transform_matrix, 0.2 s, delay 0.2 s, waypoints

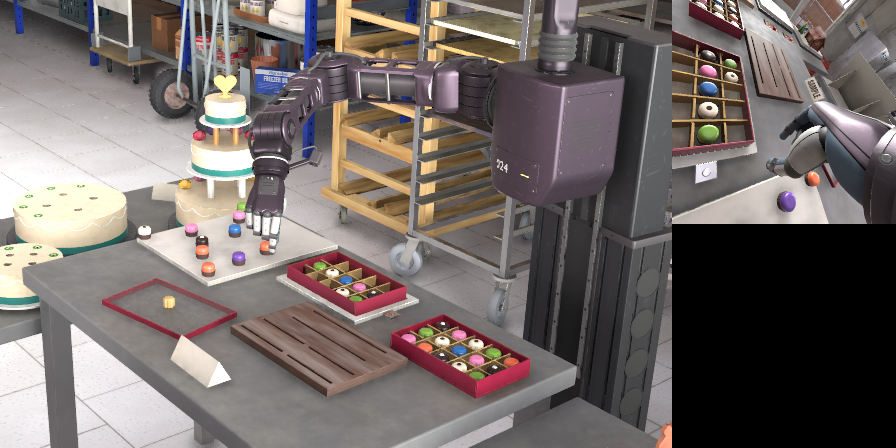R 502 -179 69, 0 0 -100, 58 81 0, 19, tips 13 17 105, 13 61 106, 5 36 62, -8 34 55, -18 33 50. Base. Camera 1372 1408 828, -49 -79 -37, -85 52 3
matrix: -0.812 0.583 -0.003 0.502 0.583 0.812 0.002 -0.179 0.004 0.000 -1.000 0.069; gripper: 0.019; thumb: 0.013 0.017 0.105; index: 0.013 0.061 0.106; middle: 0.005 0.036 0.062; ring: -0.008 0.034 0.055; little: -0.018 0.033 0.050
base: 0.000 0.000 0.000

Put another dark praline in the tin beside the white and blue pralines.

matrix: -0.712 0.702 0.004 0.537 0.702 0.712 0.001 -0.269 -0.002 0.003 -1.000 0.068; middle: 0.005 0.036 0.061; ring: -0.008 0.034 0.054
